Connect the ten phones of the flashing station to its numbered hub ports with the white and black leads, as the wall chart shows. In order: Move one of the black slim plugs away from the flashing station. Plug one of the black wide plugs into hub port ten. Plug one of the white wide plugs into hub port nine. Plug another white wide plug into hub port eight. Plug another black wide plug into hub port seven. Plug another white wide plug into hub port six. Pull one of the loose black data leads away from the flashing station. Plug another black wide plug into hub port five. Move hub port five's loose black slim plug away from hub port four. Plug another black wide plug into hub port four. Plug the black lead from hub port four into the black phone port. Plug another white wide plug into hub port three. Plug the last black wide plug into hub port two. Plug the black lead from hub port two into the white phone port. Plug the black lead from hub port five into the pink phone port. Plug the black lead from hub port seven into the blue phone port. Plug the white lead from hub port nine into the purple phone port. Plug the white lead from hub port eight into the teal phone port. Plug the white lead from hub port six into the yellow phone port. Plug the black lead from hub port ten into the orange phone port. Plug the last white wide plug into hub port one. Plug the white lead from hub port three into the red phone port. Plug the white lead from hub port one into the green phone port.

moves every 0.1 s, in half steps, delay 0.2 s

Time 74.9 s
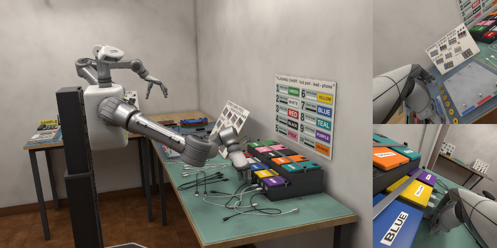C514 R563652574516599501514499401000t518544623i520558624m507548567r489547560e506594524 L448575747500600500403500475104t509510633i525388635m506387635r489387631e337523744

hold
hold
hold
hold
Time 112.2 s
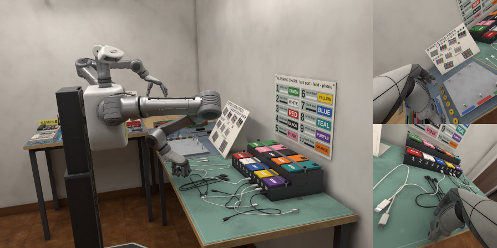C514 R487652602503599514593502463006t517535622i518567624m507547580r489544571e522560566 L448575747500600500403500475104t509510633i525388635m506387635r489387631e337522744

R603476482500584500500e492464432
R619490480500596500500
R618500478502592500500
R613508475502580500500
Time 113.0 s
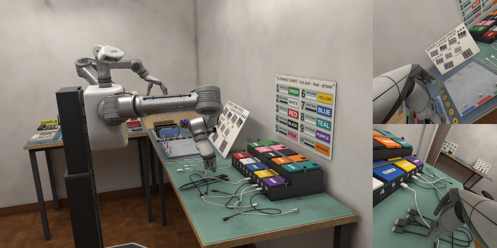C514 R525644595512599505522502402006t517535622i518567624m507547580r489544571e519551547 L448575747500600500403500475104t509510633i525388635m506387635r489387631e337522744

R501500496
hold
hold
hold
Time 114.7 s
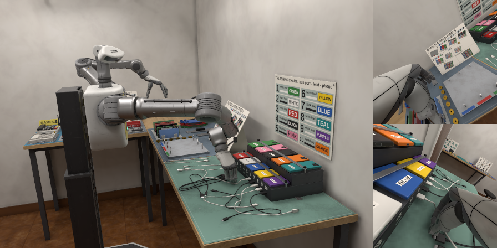C514 R548657588513599505518503402000t519545622i519557624m507547578r489544569e519558544 L448575747500600500403500475104t509510633i525388635m506387635r489387631e337522744

R450498481t501507497i502493496m500500497r500501497
R447500486t501509497i502492496m500500497r500500497e499496494
R448500488t501508497i501492496m500500497r500501497 Le505502505
R455500490t501508497m500500497r500501497
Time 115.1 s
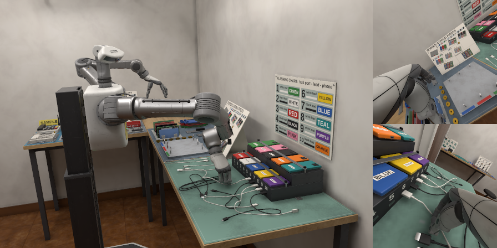C514 R540657583514599505518503402000t519545622i520556624m507547574r489544566e518557539 L448575747500600500403500475104t509510633i525388635m506387635r489387631e337522744

R465500490t501508497m500500497r500501497
R480498494t501508497m500501497r500501498
Rt501508497r500501498
Rt500506498i501494497m500501498r500501498
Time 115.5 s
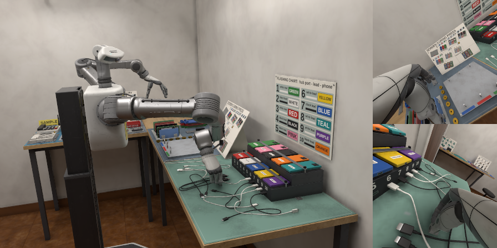C514 R531657581514599505518503402000t519545622i519557624m507547570r489545562e517557537 L448575747500600500403500475104t509510633i525388635m506387635r489387631e337523745

Rt501502499i501497499m499500500r499500500
Ri501498499m499500502r500499502
Ri501498498m500499504r500499504
R500496498t500502499m500500502
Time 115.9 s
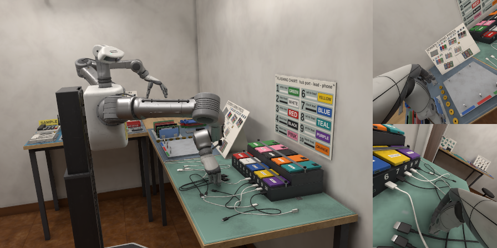C514 R530657581513599505518503402000t519545623i519557624m507548568r489546560e517557537 L448575747500600500403500475104t509510633i525388635m506387635r489387631e337523745

R502484500t500499499i500500499m500500502r500499504
R506468507t499494500i499506500m500500506r500499505
R504454526t499491500i499509500m500500504r500498507
R498448544t499492500i499508500m500498505
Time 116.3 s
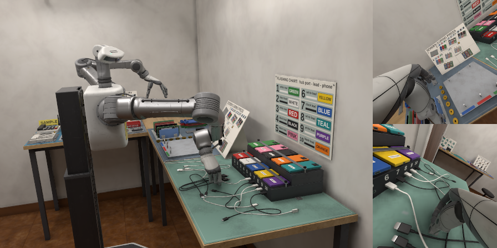C514 R530656581513599505518503402000t519545622i520558624m507548571r489545564e517556537 L448575747500600500403500475104t509510633i525388635m506387635r489387631e337523745

R496464550m500499504
R494484543i499501500m500500504
R495496524
hold
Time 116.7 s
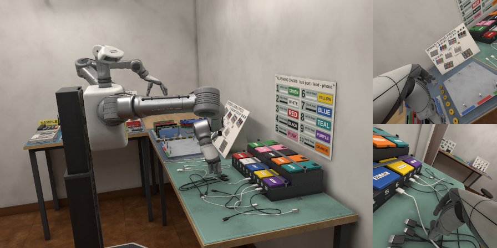C514 R530647589514599505518503402005t517536622i519566624m507546578r489543571e518552542 L448575747500600500403500475104t509510633i525388635m506387635r489387631e337523745

Rt500501500
hold
hold
hold
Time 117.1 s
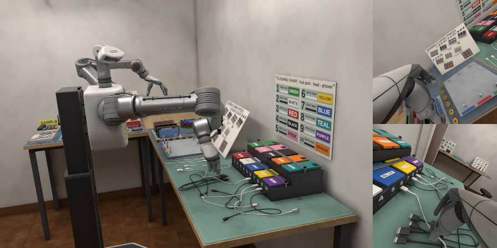C514 R530646593513599505518502402006t517535622i518567624m507547580r489543571e519552545 L448575747500600500403500475104t509510633i525388635m506387635r489387631e337523745

R501500498500512500500t500498500i500501500
R503500497500528500500
R509500496500550500500t500499500i500501500
R515500494500572500500e503522512
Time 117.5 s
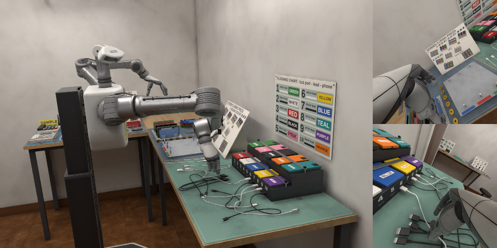C514 R530646593514599504514502401005t517536622i518567624m507547580r489543571e519552545 L448575747500600500403500475104t509510633i525388635m506387635r489387631e337523745

R517498494500582500500 Le503498503
R519498495500578500500
R519498493502558500500
R517502492502536500500
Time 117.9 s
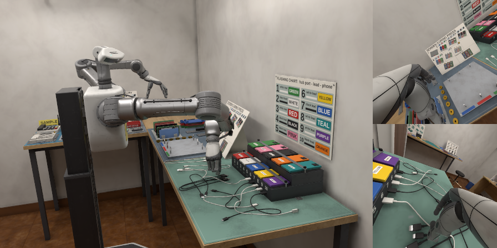C514 R533646592514599497466502406007t517534622i518568624m507547580r489543571e520557547 L448575747500600500403500475104t509510633i525388635m506387635r489387631e337524745

hold
R501498498500504500500
hold
hold
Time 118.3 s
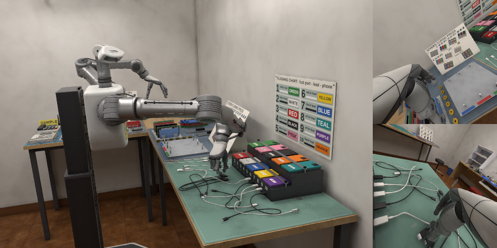C514 R537646591512599493439502421007t517534622i518568624m507547580r489543571e520560546 L448575747500600500403500475104t509510633i525388635m506387635r489387631e337523744

hold
R508512490
R516528482
R520542479
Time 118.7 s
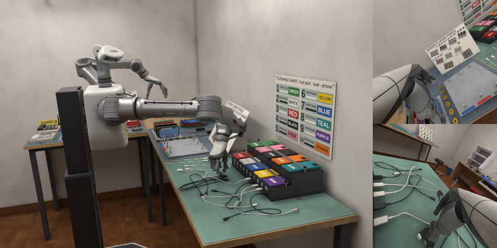C514 R537646591512599493439502421007t517534622i518568624m507547580r489543571e520560547 L448575747500600500403500475104t509510633i525388635m506387635r489387631e337523745

R518550479
R511538487
R503522493
R498508499
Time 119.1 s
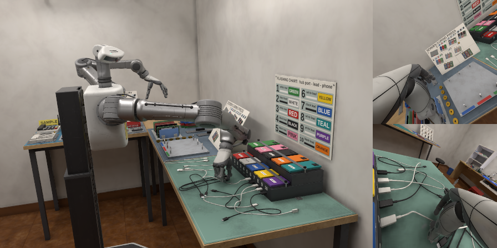C514 R541656587512599493439502421007t517535622i518568624m507547580r489543571e520565547 L448575747500600500403500475104t509510633i525388635m506387635r489387631e337523745

R498502499501500498500
hold
hold
Rt501503500i500499501
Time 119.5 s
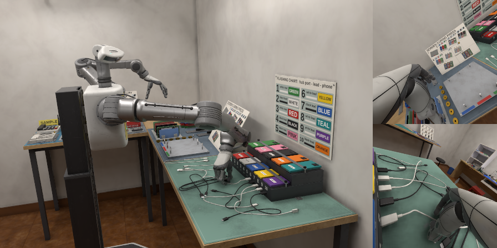C514 R541658587513599493439503421007t517535622i519567623m507547580r489543571e520566547 L448575747500600500403500475104t509510633i525388635m506387635r489387631e337522744

Rt501504500i500498501
R500502498t501504500
Rt501504501i500497501
Rt501504501i500497501
Rt501504500i500497501
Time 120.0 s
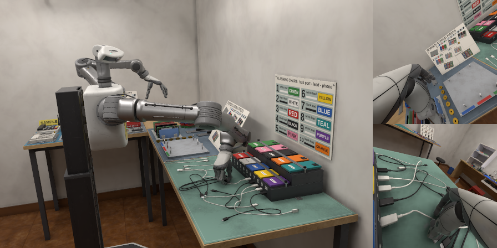C514 R541657587513599493439503421003t518538622i519566623m507547580r489543571e519566547 L448575747500600500403500475104t509510633i525388635m506387635r489387631e337522745

Rt501505500i500497501
Rt501505500i500496501
hold
Rt501505500i501496500
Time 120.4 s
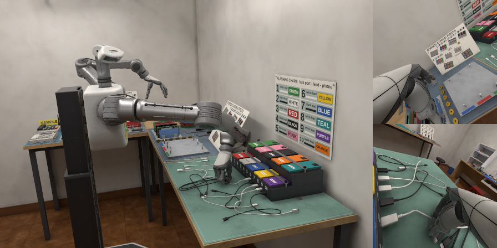C514 R541657587513599493439503421000t518543622i519563623m507547580r489543571e519566547 L448575747500600500403500475104t509510633i525388635m506387635r489387631e337522745

Rt501505500i501495500
hold
Rt501502499i500499499
Rt501506498i501495498r500500499
Rt501509496i501492496m500500497r500500497
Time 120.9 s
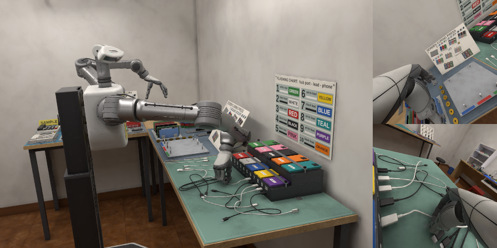C514 R541657587513599493439503421000t519547623i519560624m507547580r489543571e520566547 L448575747500600500403500475104t509510633i525388635m506387635r489387631e337522745

Rt501510496i501490496
Rt501510496m500500496r500500497
Rt501510496m500500497r500500497
Rt501510496m500500497r500500497
Rt501510496m500500497r500500497
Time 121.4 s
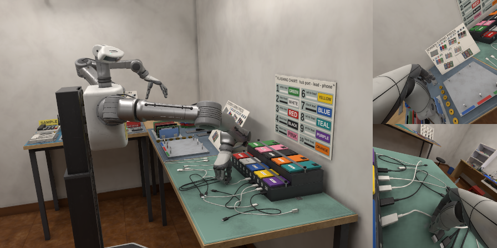C514 R541657587513599494439503421000t519547623i519559624m507547577r489543568e520566547 L448575747500600500403500475104t509510633i525388635m506387635r489387631e337522745

R500500498500498500500m500500497r500501497
R499490496m500500497r500501497
R501486487500492500500t501510495m500500497r500501497
R504488474500480500500t501511495m500500497r500501498
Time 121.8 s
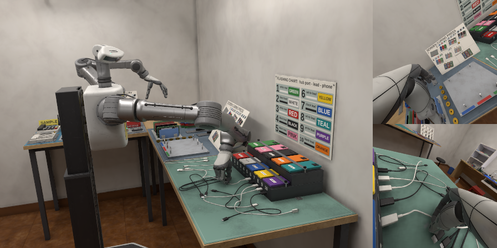C514 R541657587513599494439503421000t519547623i519559624m507547573r489543564e520566547 L448575747500600500403500475104t509510633i525388635m506387635r489387631e337523745

R508494463500472500500t501508496i501493496m500501497
R509496459500470500500t501507497i501494497m500501499r500502499
R508498465500472500500t501508497i501493497
R506502474500478500500t501509496i501492496
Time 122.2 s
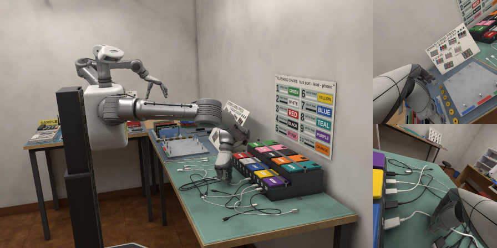C514 R543655582513599495450503413000t519547624i519559624m507548569r489545561e519563543 L448575747500600500403500475104t509510633i525388635m506387635r489387631e337523744

R504504483500488500500t501508496i501493496m500500499
R502502491i501494497
Rt501506497i501495497m500500501r500499501
Rm500500503r500499502
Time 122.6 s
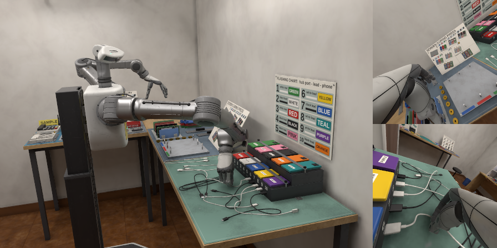C514 R544656576514599498465503406000t519547624i519559625m507548569r489546561e518560539 L448575747500600500403500475104t509510633i525388635m506387635r489387631e337523745

Rr500499503
Ri501495498m500499502
hold
Rm500500501
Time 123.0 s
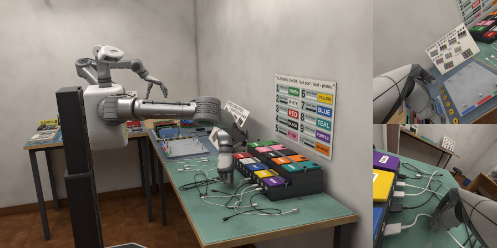C514 R545656576514599498465503406000t519547623i519560624m507548570r489545562e518560539 L448575747500600500403500475104t509510633i525388635m506387635r489387631e337523745

hold
R498498499500498500500
hold
hold
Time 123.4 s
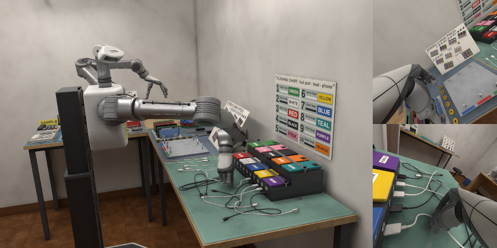C514 R545656576514599497465503406000t519547623i519560625m507548572r489545564e518560539 L448575747500600500403500475104t509510633i525388635m506387635r489387631e337523745

hold
hold
hold
hold
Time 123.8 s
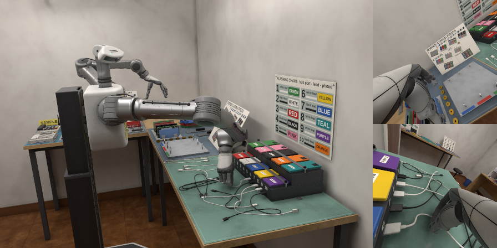C514 R544656576514599498466502406000t519547623i519560625m507548572r489545564e518560539 L448575747500600500403500475104t509510633i525388635m506387635r489387631e337523745

hold
hold
hold
hold
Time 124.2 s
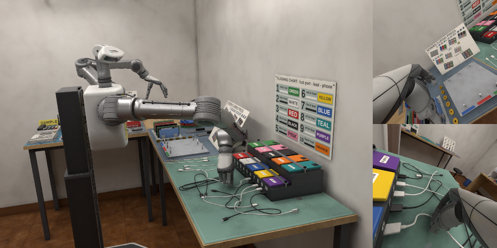C514 R544656576514599498466502406000t519547623i519560625m507548572r489545564e518560539 L448575747500600500403500475104t509510633i525388635m506387635r489387631e337523745

hold
Rm499500501r500500501
Rt500500498i500499498m499500502r500499503
Rt499492499i500504499m500499506r500499505
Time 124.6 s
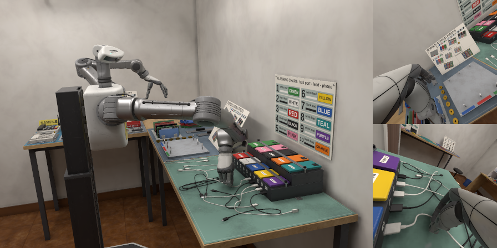C514 R544656576514599498466502406000t519547623i519560625m507548572r489545564e518560539 L448575747500600500403500475104t509510633i525388635m506387635r489387631e337523745

Rt498488499i499507499m500501505r500499506
Rt498489500m500501504r500499505
Rm500500502
Rm500499503
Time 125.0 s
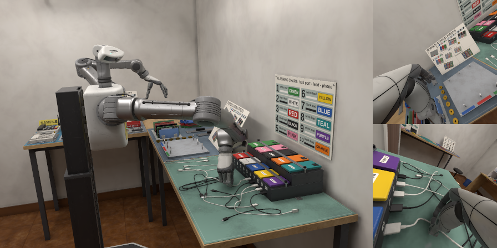C514 R544656576514599498466502406000t518543622i519562623m507547576r489544568e518560539 L448575747500600500403500475104t509510633i525388635m506387635r489387631e337523745

Rm500499502
hold
hold
R500498498
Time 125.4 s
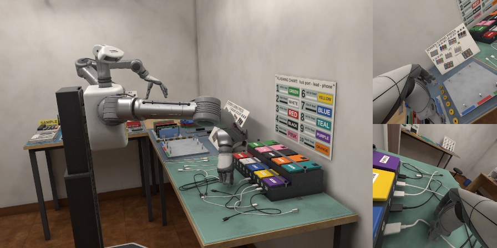C514 R544656576514599498466502406006t517535622i518567623m507547580r489543571e518560539 L448575747500600500403500475104t509510633i525388635m506387635r489387631e337523745

R500490498
R498478499
R498456499
R491440506500490500500
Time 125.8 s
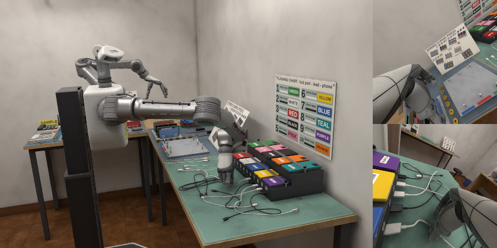C514 R545656576514599497466502406006t517534622i518567623m507547580r489543571e518560538 L448575747500600500403500475104t509510633i525388635m506387635r489387631e337523745

R470446528500460500500
R452464548500438500500
R443488561500434500500
R446508558500446500500
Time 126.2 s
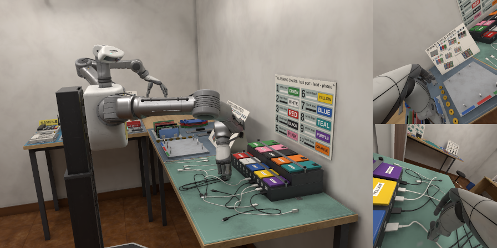C514 R542645579514599500478503402006t517534622i518567623m507547580r489543571e517552537 L448575747500600500403500475104t509510633i525388635m506387635r489387631e337523745

R460518540500470500500
R476514522500488500500
R490508509
hold
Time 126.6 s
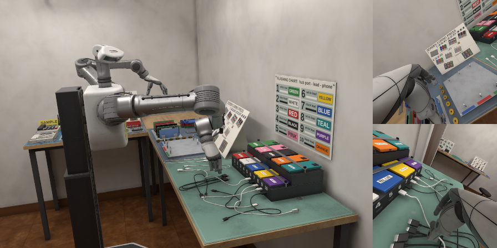C514 R531645591514599505517503401006t517534622i518567623m507547580r489543571e519551544 L448575748500600500403500475104t509510633i525388635m506387635r489387631e337523745

hold
hold
hold
hold
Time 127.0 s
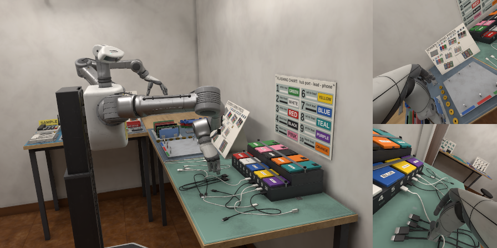C514 R530646592513599505518503402006t517534622i518567623m507547580r489543571e519552545 L448575747500600500403500475104t509510633i525388635m506387635r489387631e337522745

hold
hold
R506510499506498501500t500502500i500498500
R514522499511496502500t500503499i500498499r500500499
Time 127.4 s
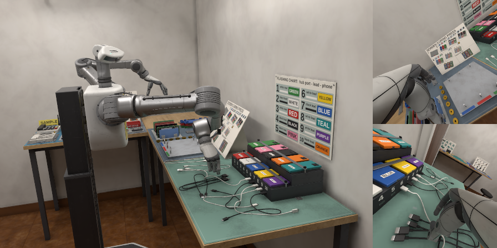C514 R530646593513599505518503402006t517534622i518567623m507547580r489543571e519552545 L448575747500600500403500475104t509510633i525388635m506387635r489387631e337523745

R516526498513494503500t500501500i500499500r500501500
R514524499513494503500t500502500i500499500r500500499
R508514498t500504499i500496499m500500498r500500498
Rt500501500i500499500m500500501r500499500
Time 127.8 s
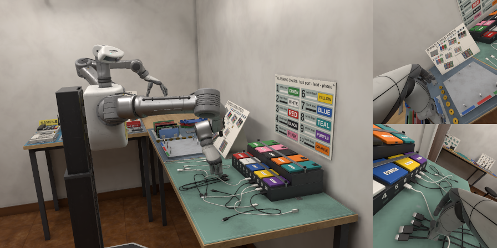C514 R532650593512599511520509403004t517536622i518566623m507547580r489544571e519554542 L448575747500600500403500475104t509510633i525388635m506387635r489387631e337523745

R500498500t500499500m500500501r500500501
hold
hold
hold
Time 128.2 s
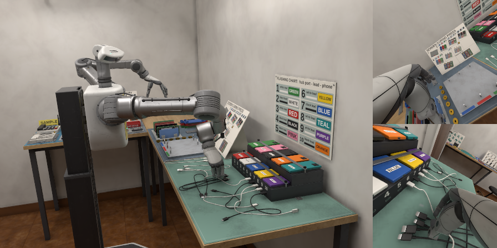C514 R534652593511598515522512403001t518538622i519564623m507547579r489543570e518555541 L448575747500600500403500475104t509510633i525388635m506387635r489387631e337523745

R505504497
R512510497502498500500
R510516500
R504522499
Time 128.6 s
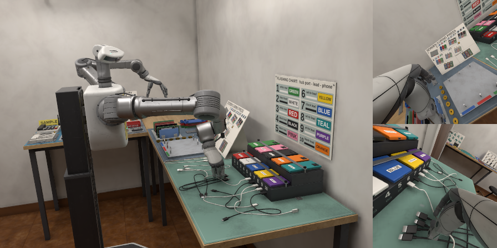C514 R534653593511598515522512403003t517537622i519565623m507547580r489544571e518555541 L448575747500600500403500475104t509510633i525388635m506387635r489387631e337523745

R501518498
R500512498
hold
Ri500501501
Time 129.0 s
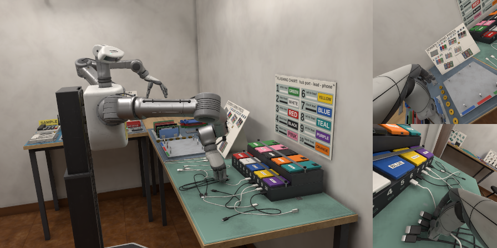C514 R536657594511598515523513403003t517537622i519565623m507547580r489544571e519557541 L448575747500600500403500475104t509510633i525388635m506387635r489387631e337523745

R500504498
Rt500499501
Rt500501500i500500501
Rt501504500i500497501
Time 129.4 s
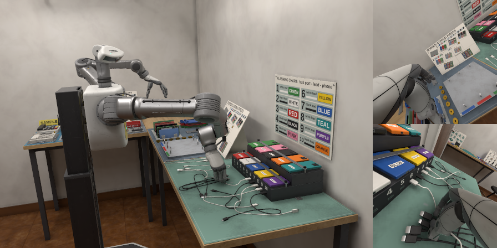C514 R536657593511598515523512403003t517537622i519564623m507547580r489544571e519558542 L448575747500600500403500475104t509510633i525388635m506387635r489387631e337522745

R500502498t501504500
Rt500504501i500496501
Rt501504500i501496500
Rt501505500i501495500
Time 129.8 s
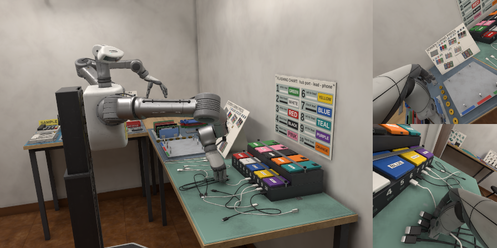C514 R536657593511598515522512403000t518540622i519563623m507547580r489544571e519558541 L448575747500600500403500475104t509510633i525388635m506387635r489387631e337522745

Rt501505500i500501500
Rt500501500i500499500
Rt500504498i500496498m500500499r500500499
Rt500504498i500494498m500500497r500500497
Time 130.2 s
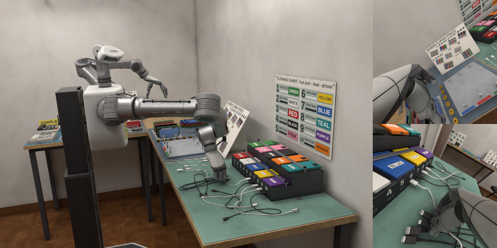C514 R536657593511598515523512403000t518543622i519560624m507547580r489544571e519558541 L448575747500600500403500475104t509510633i525388635m506387635r489387631e337522745

Ri501495498m500500496
Rt500505498i501495498r500500497
Rt500506498i501494498m500500497r500500497
Rt501507497i501493497m500500497r500500497
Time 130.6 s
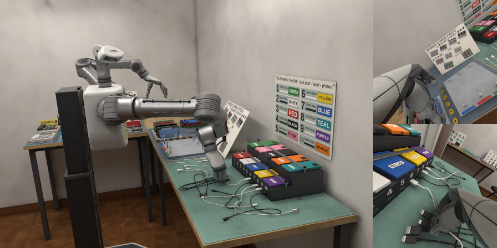C514 R536657593511598515523513403000t519545622i519559623m507547578r489544569e519558541 L448575747500600500403500475104t509510633i525388635m506387635r489387631e337522745

Rt500507497m500500497r500500497
R498494499m500500497r500501497
R498484499
R498470499t500506497i501494497m500500497r500501497
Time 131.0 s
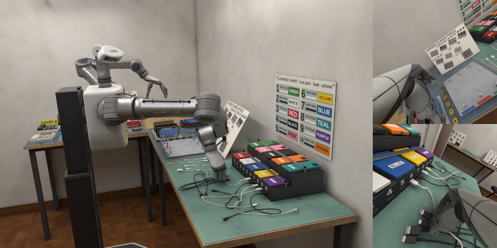C514 R536657593511598515523513403000t519545622i519559623m507547574r489544565e519558541 L448575747500600500403500475104t509510633i525388635m506387635r489387631e337522745

R503460495500502500500t500504499i500496499m500500497r500501498
R525458484498506500500t500503499i500497499m500501498r500501499
R549464474498508500500m500501500r500500501
R566492482498506500500i501497499m500500502r500500502
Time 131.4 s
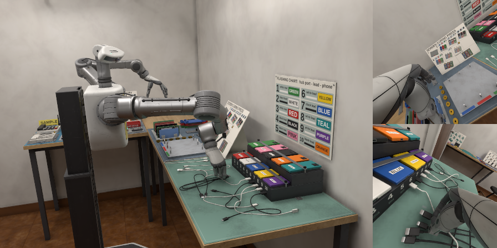C514 R536651593511598515522513403000t519544622i519559623m507547570r489545562e518554540 L448575747500600500403500475104t509510633i525388635m506387635r489387631e337523745

R567520496500504498500
R552526504500502498500t501504498i501496498
R534520506t500505498i500495498
R515508503t501506498m500501499r500500499
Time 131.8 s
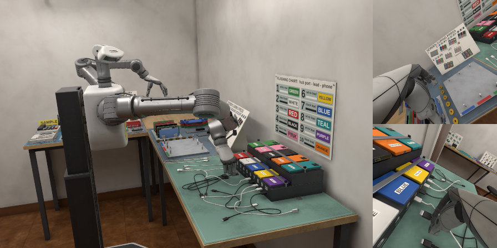C514 R549649590511598513518511402000t519544623i520559624m507547571r489545563e518553540 L448575747500600500403500475104t509510633i525388635m506387635r489387631e337523745

R502502500t501505498m500501498r500501498
Ri501496498
Rm499500500r500500501
Rm500499501
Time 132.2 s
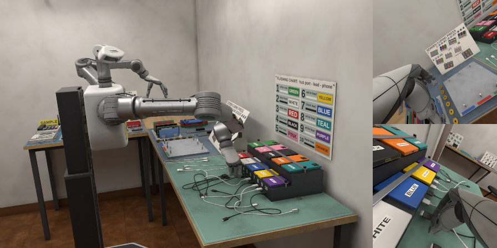C514 R554652591512598513517511402000t519544623i519559624m507548570r489546563e519556542 L448575747500600500403500475104t509510633i525388635m506387635r489387631e337523744

Rm500499502
hold
hold
R502496501494500499500
